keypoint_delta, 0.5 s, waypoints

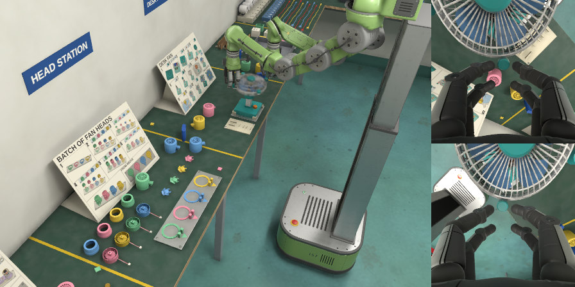R 302 993 1755, 0 100 0, -56 0 83, 25, tips 18 -21 146, 18 21 147, -18 21 147, -18 -21 147. L 104 1001 1673, 0 100 0, 24 0 -97, 26, tips 18 21 147, 18 -21 146, -18 -21 147, -18 21 147. Base. Camera 1197, 2 64 77, 100 -3 0

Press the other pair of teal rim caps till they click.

R500500500502501496497501504t500500501i500500500m500500500r500500500 L500508500501500495498500504t500500499i500501501m500500500r500500500 B500500500
